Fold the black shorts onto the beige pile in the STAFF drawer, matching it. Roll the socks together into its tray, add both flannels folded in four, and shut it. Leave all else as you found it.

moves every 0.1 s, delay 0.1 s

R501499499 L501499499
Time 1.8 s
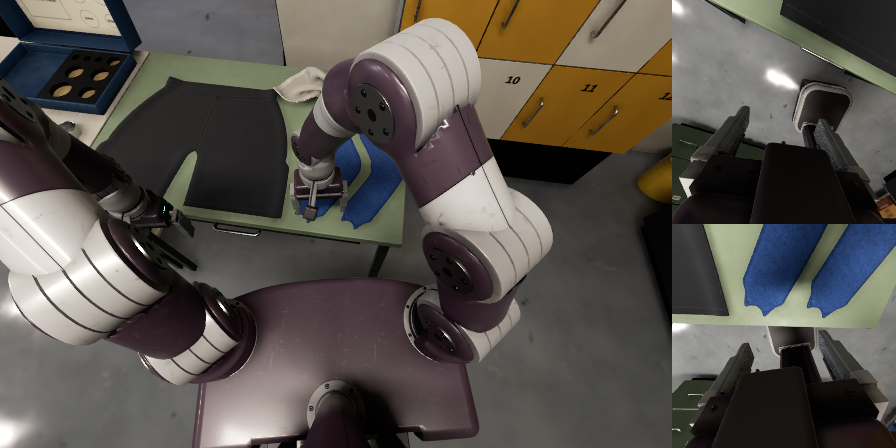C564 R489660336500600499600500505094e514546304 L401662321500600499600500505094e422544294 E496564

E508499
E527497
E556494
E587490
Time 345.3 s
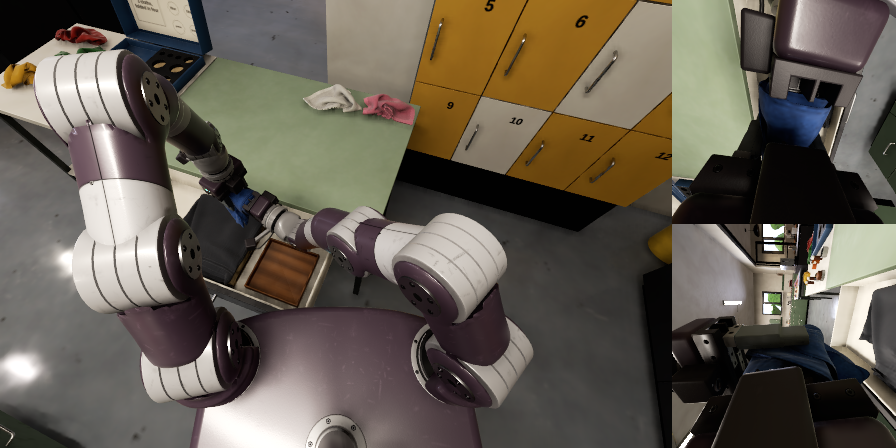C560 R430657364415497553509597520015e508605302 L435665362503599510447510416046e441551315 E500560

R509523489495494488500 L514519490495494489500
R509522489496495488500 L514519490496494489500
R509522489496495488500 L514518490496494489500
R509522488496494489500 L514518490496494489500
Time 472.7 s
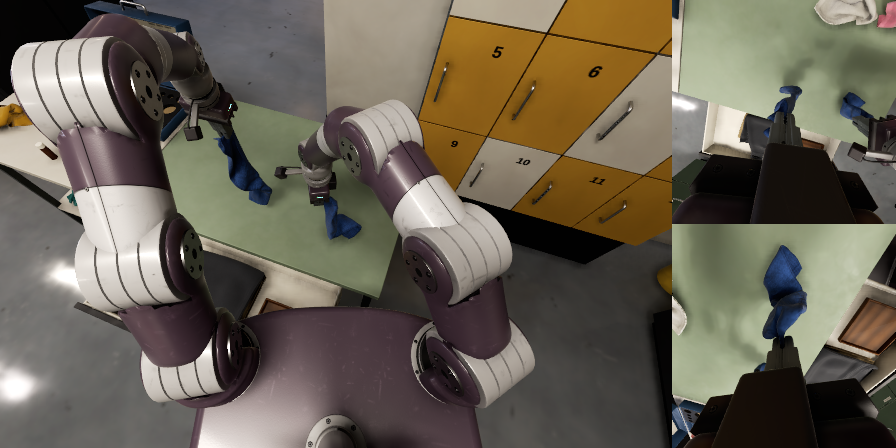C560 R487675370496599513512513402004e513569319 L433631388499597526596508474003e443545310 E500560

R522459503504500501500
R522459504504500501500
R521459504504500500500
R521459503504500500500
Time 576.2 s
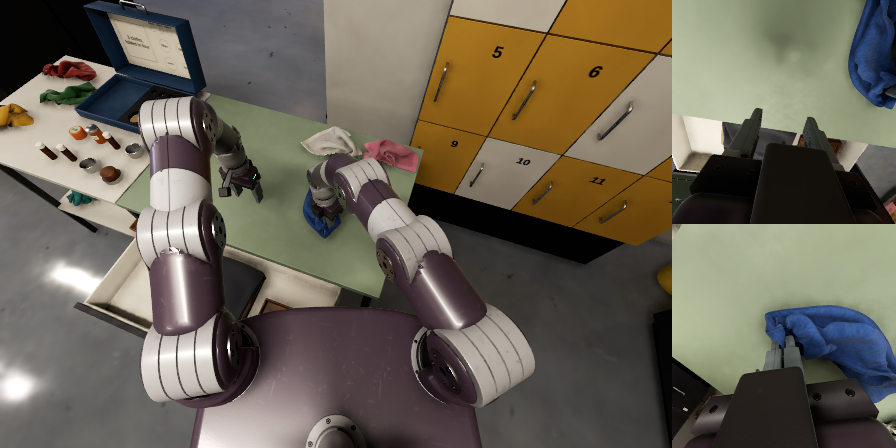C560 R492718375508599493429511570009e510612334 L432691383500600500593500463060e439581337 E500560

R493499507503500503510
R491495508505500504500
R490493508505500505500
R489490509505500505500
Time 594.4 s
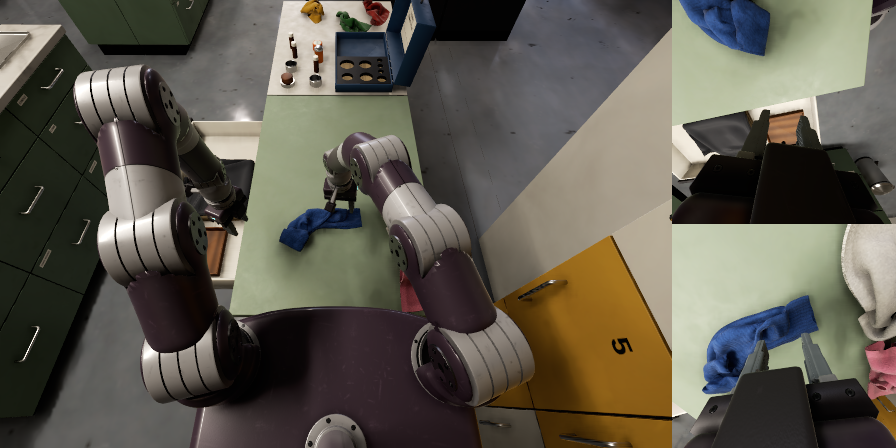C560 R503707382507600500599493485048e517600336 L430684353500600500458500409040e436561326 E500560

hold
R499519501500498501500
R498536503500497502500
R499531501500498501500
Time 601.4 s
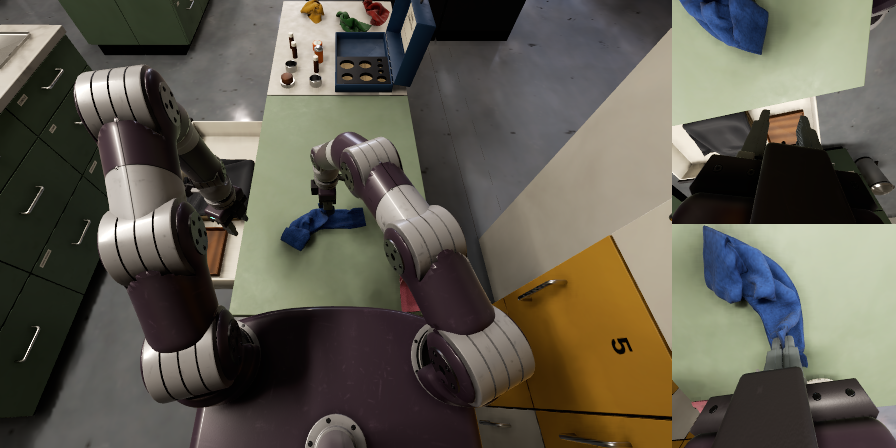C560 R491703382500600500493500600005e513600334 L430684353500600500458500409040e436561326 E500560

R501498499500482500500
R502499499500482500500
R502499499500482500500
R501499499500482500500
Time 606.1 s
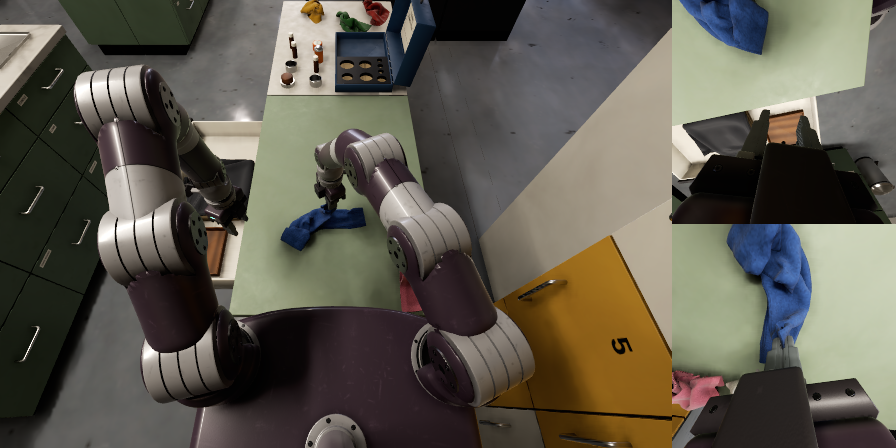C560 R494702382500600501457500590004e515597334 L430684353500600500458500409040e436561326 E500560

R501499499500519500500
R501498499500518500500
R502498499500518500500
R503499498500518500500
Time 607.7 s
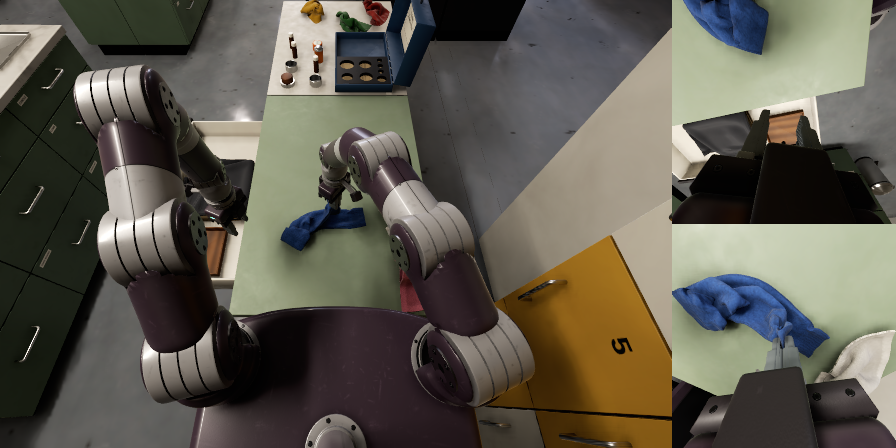C560 R497702382500600500563500577004e516597335 L430684353500600500458500409040e436561326 E500560

R503499500501518501500
R503499499500518500500
R503500498500518500500
R503500499500518500500
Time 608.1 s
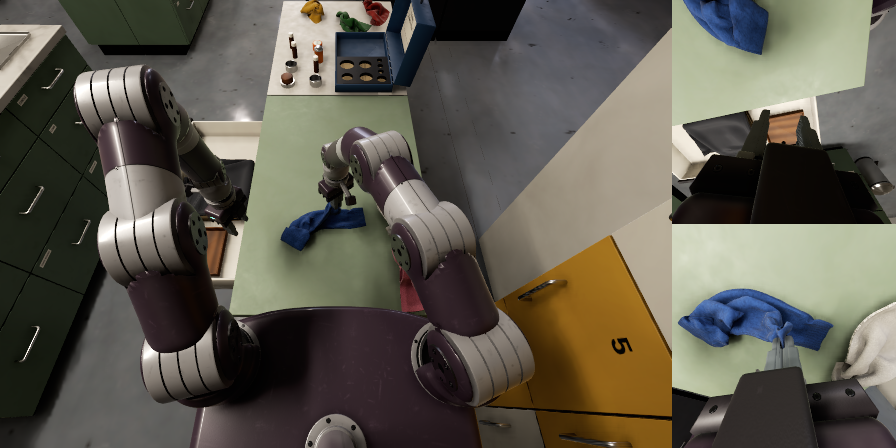C560 R498702382500600500582500557004e517597335 L430684353500600500458500409040e436561326 E500560

R503499499500518500500
R503499499500518500500
R503499499500518500500
R503500499500516500500
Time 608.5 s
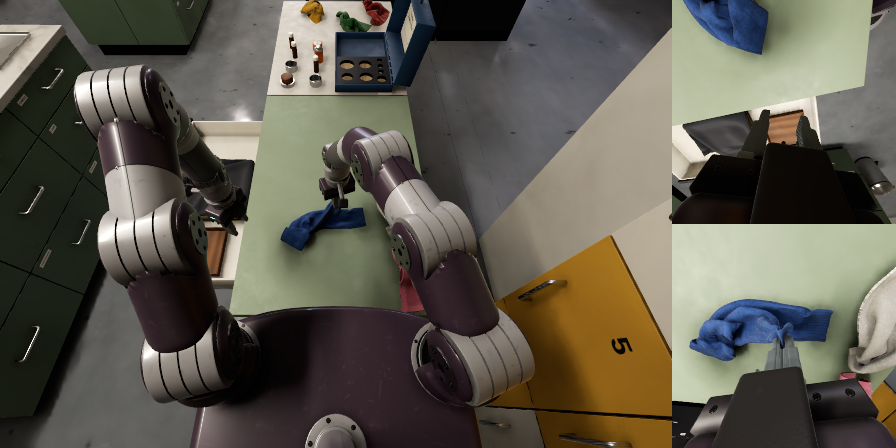C560 R499702382500600500595500531004e517597335 L430684353500600500458500409040e436561326 E500560

R502499499500510501500
R501499499
hold
hold
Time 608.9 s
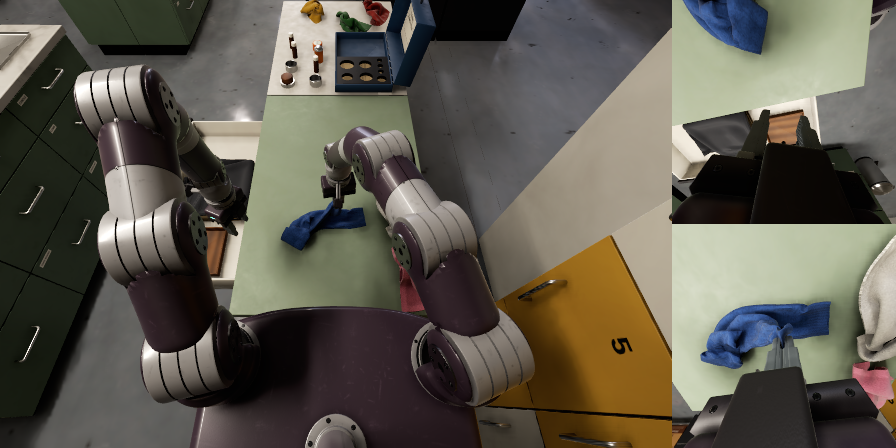C560 R499702382500600500599500516004e518597335 L430684353500600500458500409040e436561326 E500560

hold
hold
R501499499500492500500
R502499499500484500500
R502499499500482500500
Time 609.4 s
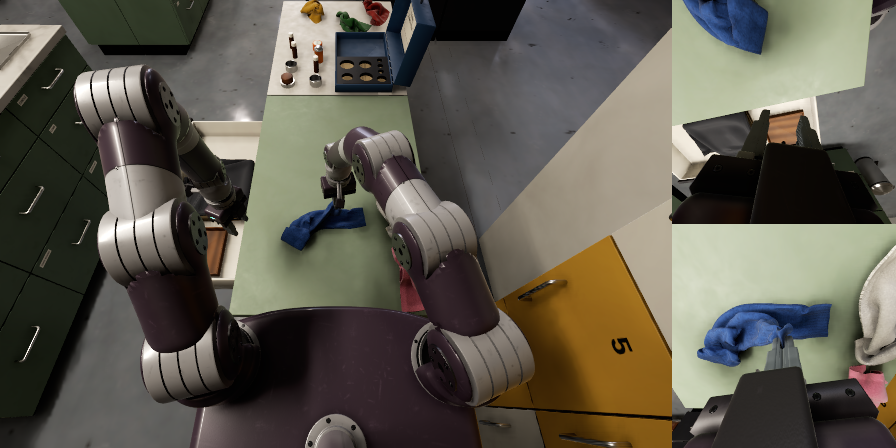C560 R500702382500600500597500525004e518597335 L430684353500600500458500409040e436561326 E500560

R502499499501482500500
R502499499501481500500
R502499499500481499500
R502500499500481499500
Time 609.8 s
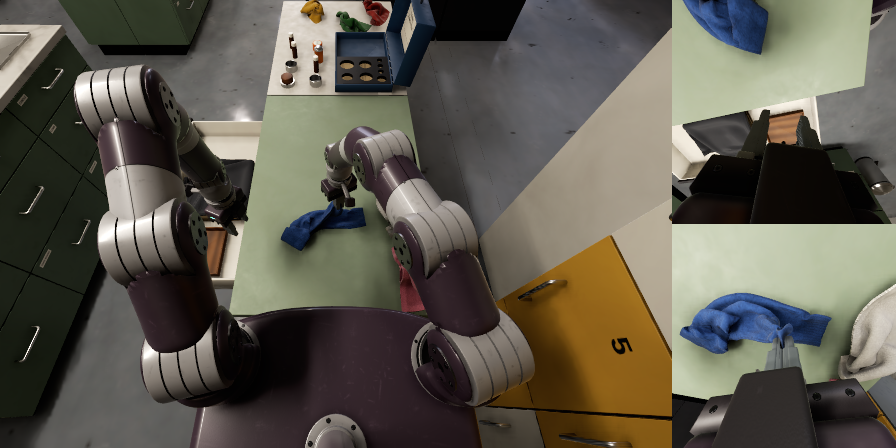C560 R500702382500600500586500551004e518596335 L430684353500600500458500409040e436561326 E500560

R502500499500481500500
R502499499500481500500e500498503 Le500501500
R502499499500481500500
R502499499500481500500
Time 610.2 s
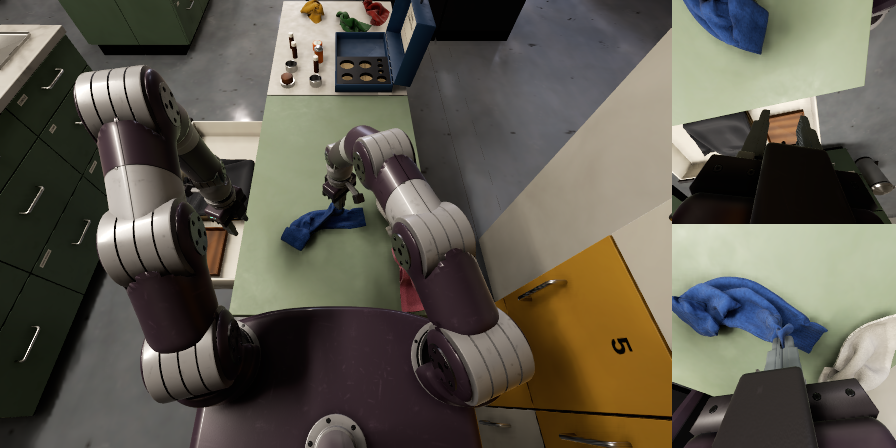C560 R501702382500600500567500574004e518596336 L430684353500600500458500409040e436562326 E500560

R502499499500482500500
R502499499500482500500
R502499499500481500500
R502498499500481500500
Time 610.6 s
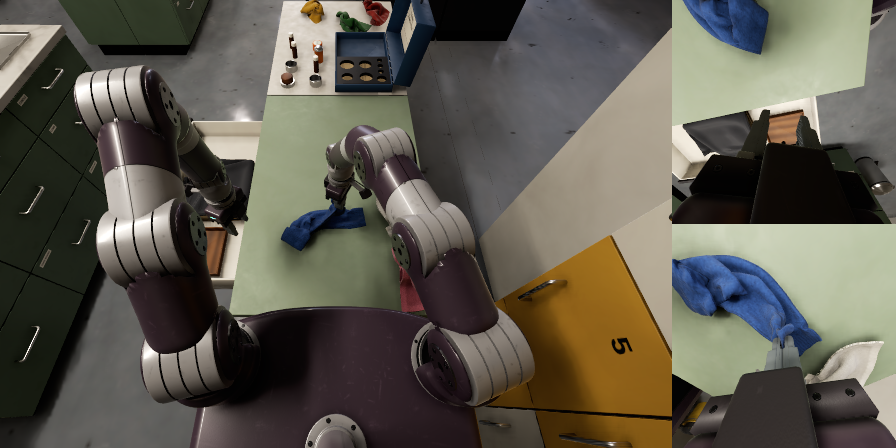C560 R501703382500600500543500590004e518596336 L430684353500600500458500409040e436562326 E500560

R502499499501481500500
R502499499501481500500
R502499499500482500500
R502500499500482500500
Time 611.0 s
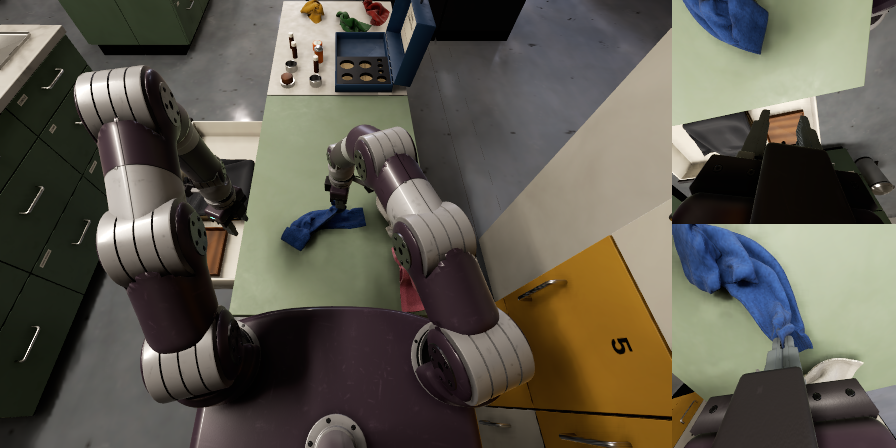C560 R502702382500600501515499599004e518595336 L430684353500600500458500409040e436562326 E500560

R502500499500481500500
R502499499500481500500
R502499499500481500500
R502499498500481500500
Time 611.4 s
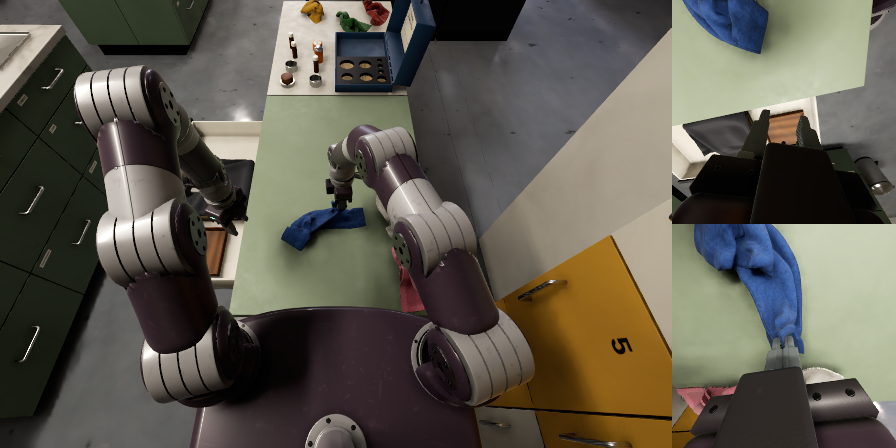C560 R502703382500600500487500599004e519596336 L430684353500600500458500409040e436562325 E500560

R501499498500483500500
R501499499500490500500
hold
R501499499500499500500
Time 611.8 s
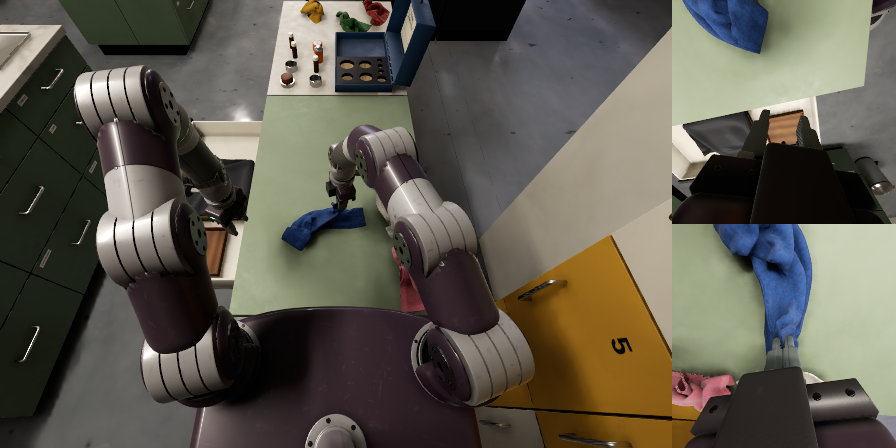C560 R502703382500600500467500594004e519596336 L430684353500600500458500409040e436562326 E500560

hold
hold
R508508499500504500500
R516518498500508500500
R518525498501509500500
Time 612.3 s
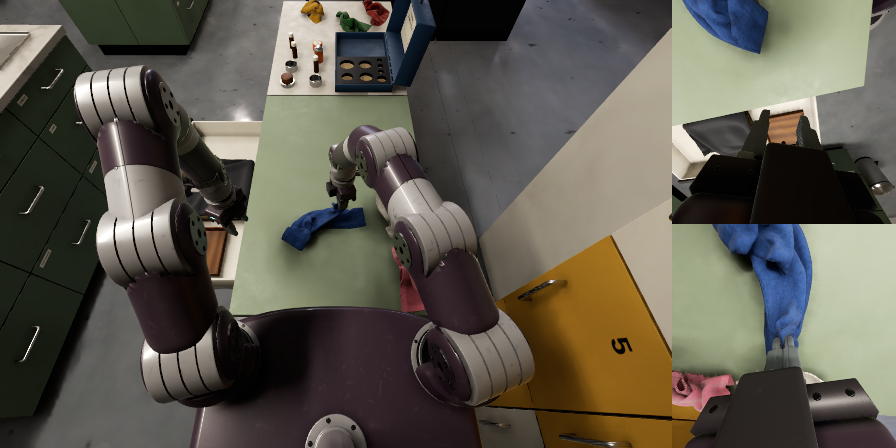C560 R504704382500600500469500595004e520597336 L430684353500600500458500409040e436562326 E500560

R517527499501509500500
R512522499501507500500
R506516499501505500500
R504514499500504500500
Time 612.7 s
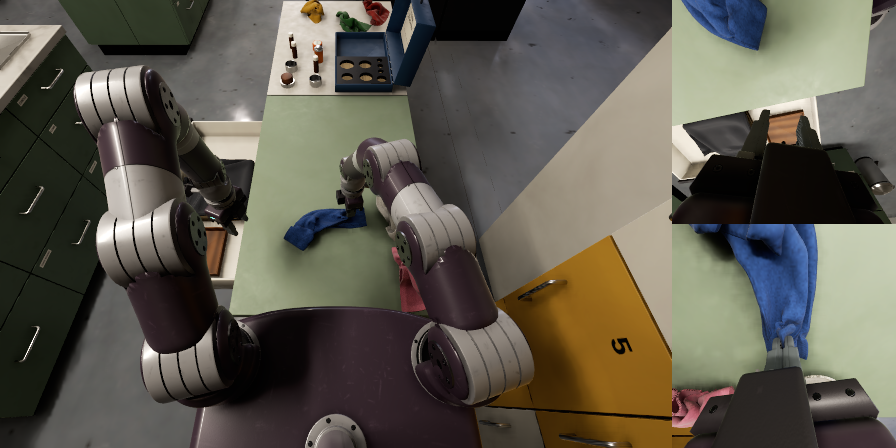C560 R510715382500600500482500598004e523605338 L430684353500600500458500409040e436562325 E500560

R504512499500504500511
R502507499
R501502499
hold
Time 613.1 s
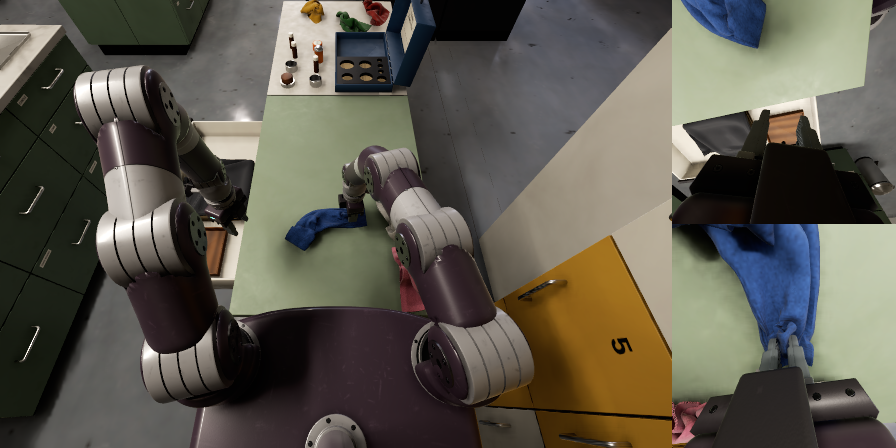C560 R511721382500600500487500599015e524610338 L430684353500600500458500409040e436562325 E500560

R501499499500500500515
hold
R500500499500500500515
hold
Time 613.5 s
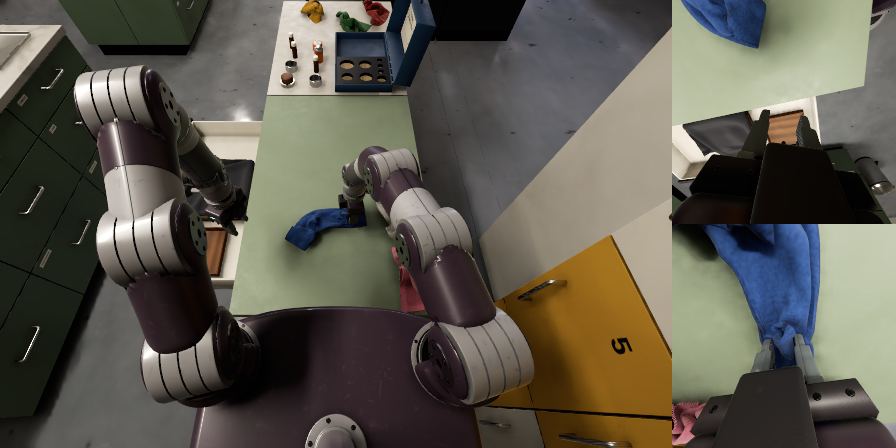C560 R512721382500600500487500599030e524610338 L430684353500600500458500409040e436562326 E500560

R501497499500500500505
R502482499
R503469499500501500500
R506472497500508500500
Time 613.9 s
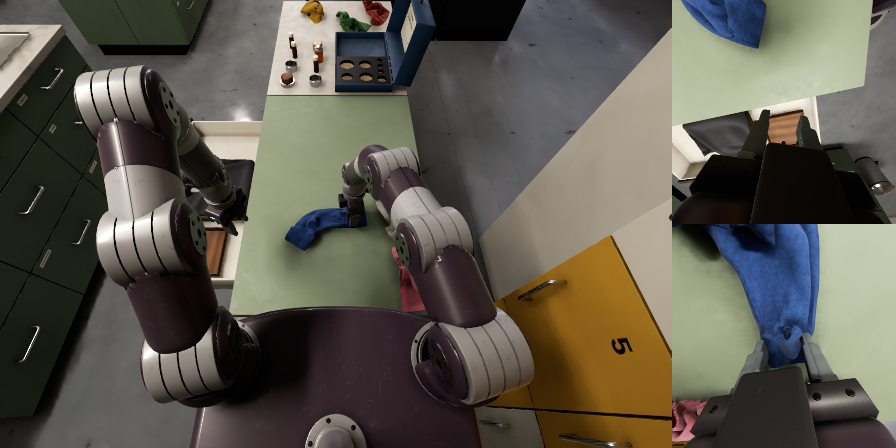C560 R512718382500600500487500599050e524607338 L430684353500600500458500409040e436562325 E500560

R509483495500514500504
R510488495500517500500
R510488495500517500500
R509488495500517500500
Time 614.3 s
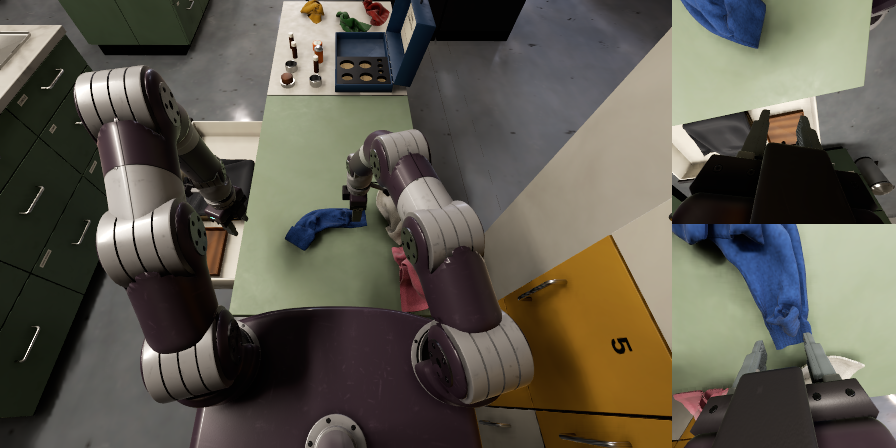C560 R515709381500600500505500600054e526597338 L430684353500600500458500409040e436562326 E500560

R509488496500517500504
R510488496500517500500
R510488495500517500500
R509488495500517500500
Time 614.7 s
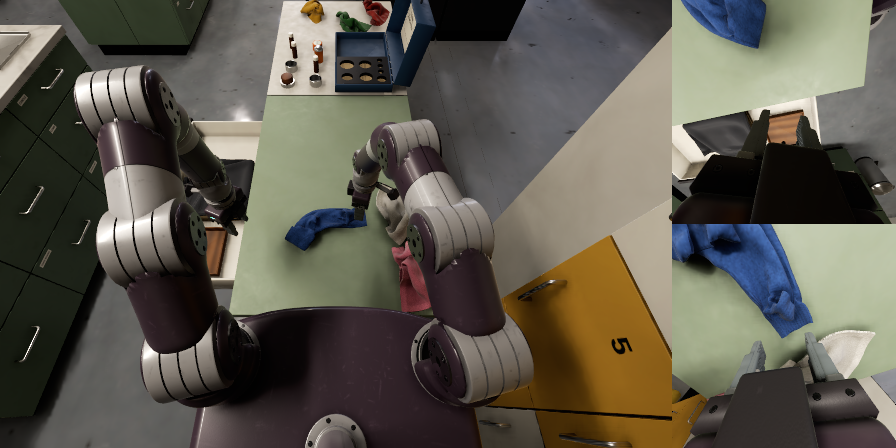C560 R519704379500600501531499595058e528591337 L430684353500600500458500409040e436562326 E500560

R509488495499517501500
R509491495499517501500
R509494495500518500503
R509494495500519500500
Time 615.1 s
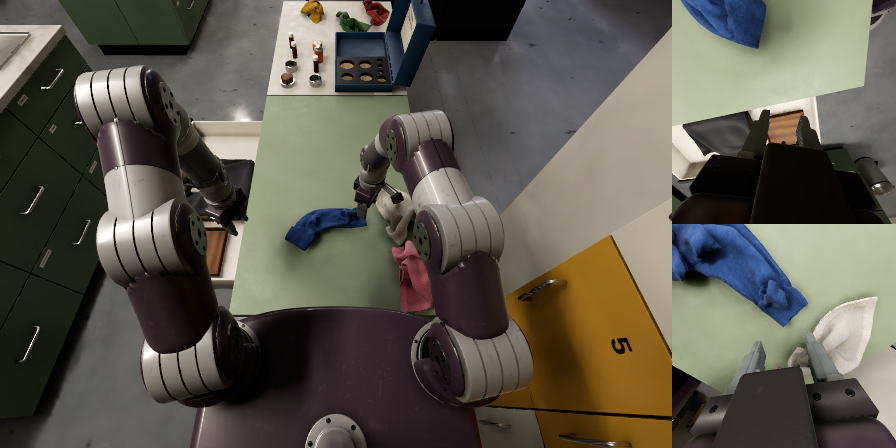C560 R522699377500600500555500583058e531586336 L430684353500600500458500409040e436562326 E500560

R509495495500518500500
R509495495500518500500
R509494495500519500500
R509494496500519500500
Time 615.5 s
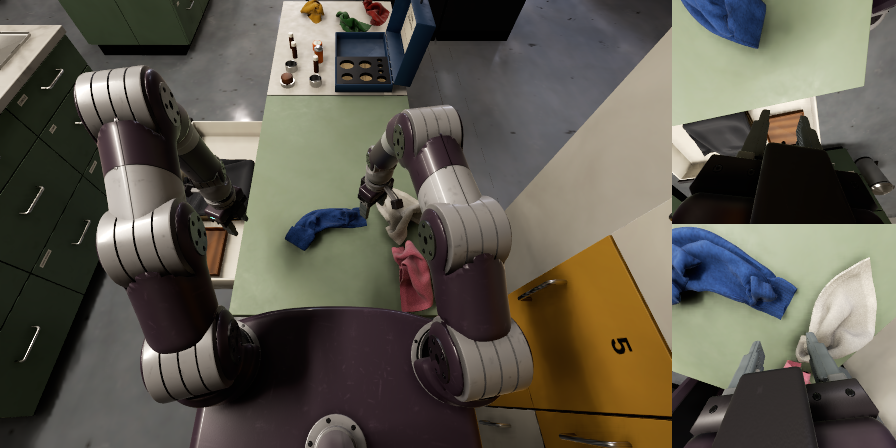C560 R526698375500600500577500564061e533583335 L430684353500600500458500409040e436562326 E500560

R509495496500518500500
R509495495500518500500
R509494495500518500500
R509495495500519500500
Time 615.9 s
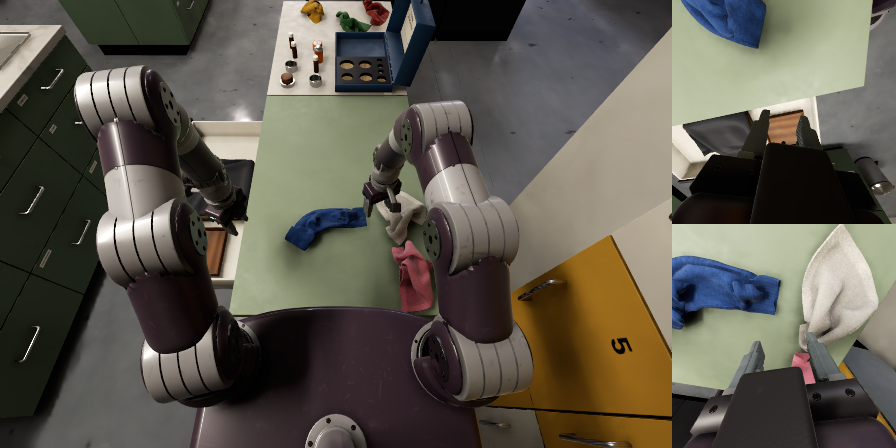C560 R530695374500600501592500539061e535580334 L430684353500600500458500409040e436562326 E500560

R508495496500517500500
R505496497500510500500
hold
hold
